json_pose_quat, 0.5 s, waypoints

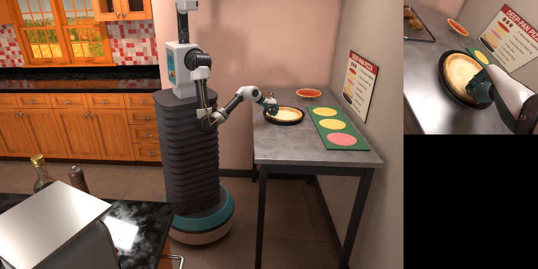R 418 -283 47, 25 0 -97, 97 -4 25, 0, tips 14 46 123, 20 53 126, 4 51 125, -13 51 122, -27 53 109. Base. Camera -556 -1580 740, 33 83 -46, 92 -39 -5
{"arm": {"position": [0.418, -0.283, 0.047], "rotation": [0.086, 0.716, 0.686, 0.092], "gripper": 0.000, "thumb": [0.014, 0.046, 0.123], "index": [0.020, 0.053, 0.126], "middle": [0.004, 0.051, 0.125], "ring": [-0.013, 0.051, 0.122], "little": [-0.027, 0.053, 0.109]}, "base": [0.000, 0.000, 0.000]}

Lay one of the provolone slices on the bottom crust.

{"arm": {"position": [0.438, -0.284, 0.158], "rotation": [0.136, 0.708, 0.679, 0.136], "gripper": 0.023, "thumb": [0.015, 0.028, 0.125], "index": [0.021, 0.065, 0.126], "middle": [0.004, 0.066, 0.126], "ring": [-0.013, 0.066, 0.122], "little": [-0.027, 0.067, 0.109]}}
